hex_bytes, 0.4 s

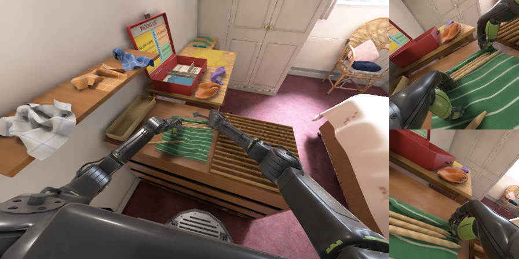R 92 592 559, -13 95 27, 30 -22 93, 0, tips 15 45 122, 22 56 125, 4 54 124, -13 52 122, -28 53 110. L -95 606 492, 19 98 7, -22 11 -97, 50, tips 15 -13 125, 21 -78 126, 4 -78 126, -12 -79 121, -28 -81 109. Base. Head 12 50. Camera 1314, 0 77 64, 100 0 0

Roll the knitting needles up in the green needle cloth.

800800800800800800FFF80080080080080080080080080080080080080080080080E812769800800800C9D8126ED7D68008947F080D85F7F08008608017FF872801800800800800800
